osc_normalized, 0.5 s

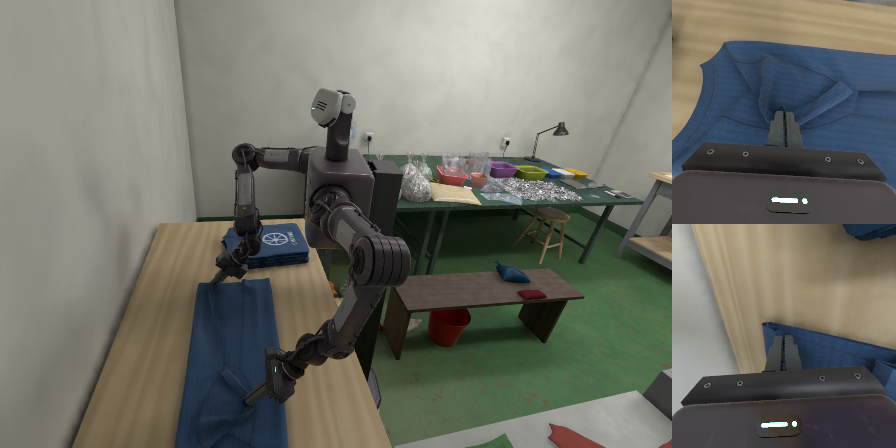R 460 -24 27, 65 10 -75, -74 -12 -66, 3. L 268 463 37, 71 12 -70, 16 -99 0, 3. Base. Camera 185 1038 852, -13 -88 -46, -99 10 9

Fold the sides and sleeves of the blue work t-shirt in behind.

[-0.005, -0.002, -0.007, 0.008, -0.013, 0.001, 0.94, -0.016, -0.003, -0.028, 0.000, 0.000, 0.000, 1.00, 0.000, 0.000, 0.000]
